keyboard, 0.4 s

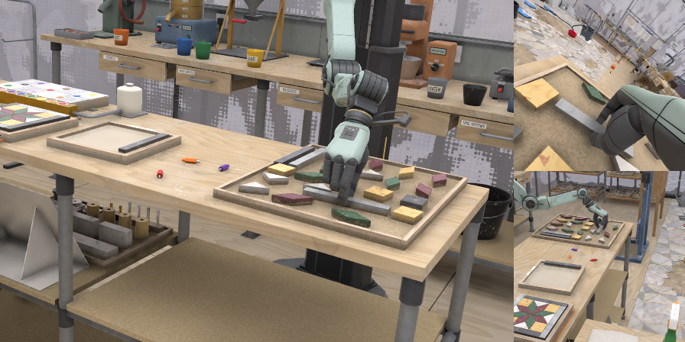R 239 503 1426, -2 100 -3, -46 -4 -89, 5, tips 20 39 148, 21 75 149, 8 53 85, -13 49 75. Base. Camera 535, 2 31 95, 100 -8 0

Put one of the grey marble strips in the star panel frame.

> r2 x5 thumb 0 1 0 index 0 -1 0 middle 0 0 -5 ring 0 1 -4
